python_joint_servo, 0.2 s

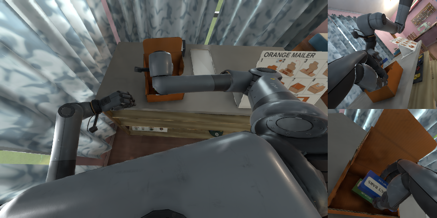R joints 48 52 -63 130 27 -105 102, 510 -112 921, 4 -3 -100, 90 -43 5, 50, tips 17 12 123, 26 78 124, 6 78 124, -15 79 121. L joints -9 27 -5 128 95 -66 -61, 420 70 885, 16 -67 -73, -14 71 -69, 0, tips 16 -41 123, 24 -52 125, 6 -51 125, -13 -51 121. Torso joints 618. Base. Head -14 62. Camera 113 -16 1353, 46 -11 -88, -24 -97 0
right.servo_j([0.845, 0.899, -1.094, 2.271, 0.471, -1.840, 1.777])
right.gripper.move(0.050)
right.move_thumb(0.017, 0.012, 0.123)
right.move_index(0.026, 0.078, 0.124)
right.move_middle(0.006, 0.078, 0.124)
right.move_ring(-0.015, 0.079, 0.121)
left.servo_j([-0.164, 0.465, -0.082, 2.227, 1.663, -1.155, -1.066])
left.gripper.move(0.000)
left.move_thumb(0.016, -0.041, 0.123)
left.move_index(0.024, -0.052, 0.125)
left.move_middle(0.006, -0.051, 0.125)
left.move_ring(-0.013, -0.051, 0.121)
torso.move(0.618)
base.move(0.000, 0.000, 0.000)
head.move(-0.246, 1.081)

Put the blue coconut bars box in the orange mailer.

right.servo_j([0.833, 0.898, -1.128, 2.260, 0.452, -1.820, 1.802])
right.gripper.move(0.035)
right.move_thumb(0.017, 0.027, 0.121)
right.move_index(0.026, 0.071, 0.123)
right.move_middle(0.006, 0.073, 0.123)
right.move_ring(-0.015, 0.077, 0.121)
left.servo_j([-0.164, 0.464, -0.081, 2.227, 1.664, -1.156, -1.066])
left.move_thumb(0.017, -0.043, 0.122)
left.move_index(0.024, -0.050, 0.124)
left.move_middle(0.006, -0.050, 0.124)
left.move_ring(-0.013, -0.052, 0.121)
